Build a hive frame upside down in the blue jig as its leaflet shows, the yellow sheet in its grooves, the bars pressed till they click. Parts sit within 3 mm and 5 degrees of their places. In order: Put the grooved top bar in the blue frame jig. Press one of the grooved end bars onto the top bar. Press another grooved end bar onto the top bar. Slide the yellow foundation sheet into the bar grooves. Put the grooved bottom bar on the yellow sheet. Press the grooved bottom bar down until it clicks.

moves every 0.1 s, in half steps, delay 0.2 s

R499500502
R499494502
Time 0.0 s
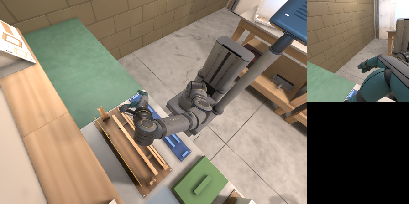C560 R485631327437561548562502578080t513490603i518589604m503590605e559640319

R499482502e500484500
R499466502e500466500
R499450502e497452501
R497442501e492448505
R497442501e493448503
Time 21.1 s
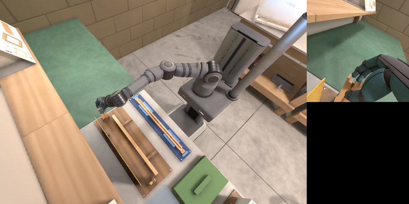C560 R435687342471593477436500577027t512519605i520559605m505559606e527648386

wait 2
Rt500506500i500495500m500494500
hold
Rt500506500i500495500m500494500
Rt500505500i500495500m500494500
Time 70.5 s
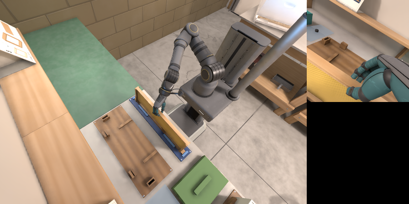C560 R520681336516595474422496437016t513524605i520554605m506554605e559626438

Rt500498500i500503500m500502500
Rt500494500i500505500m500505500
Rt500492500i500507500m500507500
Ri500505500
Rt500497500
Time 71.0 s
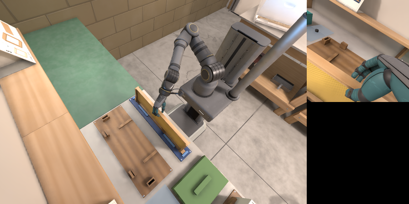C560 R520681336516595474422496437026t513520605i520559605m506559605e560626439

hold
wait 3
R498488499
R498474499499498502500
R499466502498486511500
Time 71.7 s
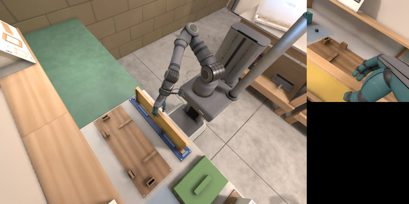C560 R520681336516595474422496437033t513517605i520562605m506562605e560626439

R499466502496470521500
R501474503495454530500e505560525
R501482503494446536500e503580525
R501488503494444536500
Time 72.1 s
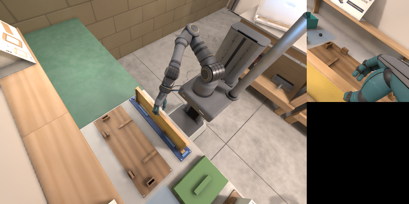C560 R520675336509596474434486426033t513517605i520562605m506562605e561631442

R501492503494450532500
R500496500495462523500
R500498500496476517500
R498498499499486509500
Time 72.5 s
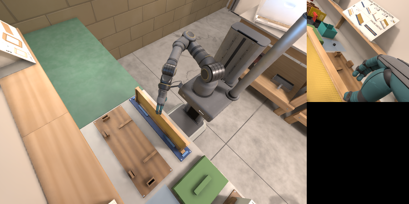C560 R520673337498596471465472410033t513517605i520562605m506562605e561645444

hold
hold
hold
Ri500501500
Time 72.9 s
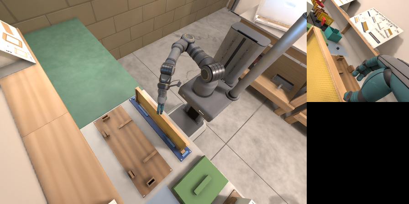C560 R520673337496595471472471409033t513517605i520562605m506562605e561647444

Rt513506500i501509500m500504501
Rt534522493i502527497m500517503
Rt544540480i502543488m499546496
Rt532552467i501547478m498558483
Rt503554461i501533479m498547479
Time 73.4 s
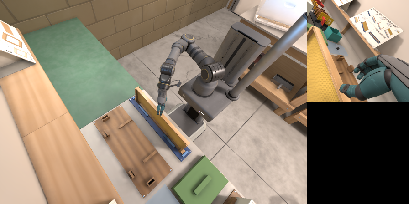C560 R520673337496595471472471409037t544533600i522586603m506581608e561647444

Rt488538473i500517486
Rt488519486i500503497m499505495
Rt495503499i497490509m499495504
Rt498487508i492465522m499461518
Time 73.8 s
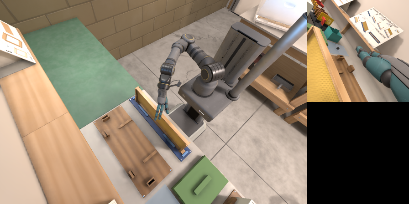C560 R520673337496596471472471409024t549586563i522619583m504626589e561647444

Rt492475512i493440522m500425503
Rt481464507i495433511m502420472
Rt475464498i499451501m502448461
Rt480474494i500476497
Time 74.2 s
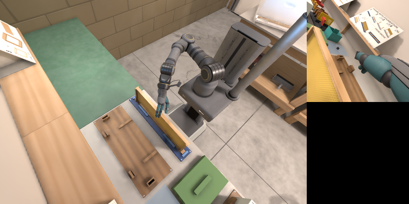C560 R520673337496595471472471409000t540566574i514565608m503555596e561647444

Rt487486496
Rt495494497i500499500m500499494
Rt498497499i500497499
R501506498t499499499m500500496
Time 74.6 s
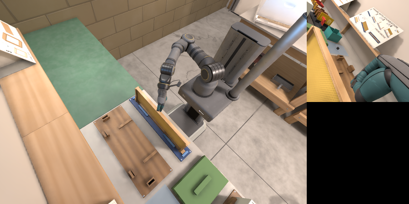C560 R520673337496595471472471409000t520540569i514543606m505537566e561647444

R501510498t499499499i500498499
R499512497t499499499
R499512497498502499500t499499499
R499514497
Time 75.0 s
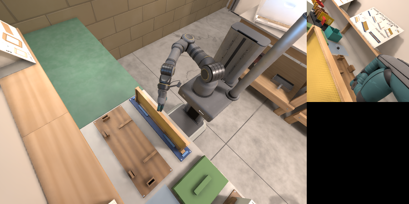C560 R520674337496595471472471409000t519537568i515539604m505537562e561647444

R499514497t499500500i500501500
R499514497i500501500
R501512498i500501500
R500512500i500502501
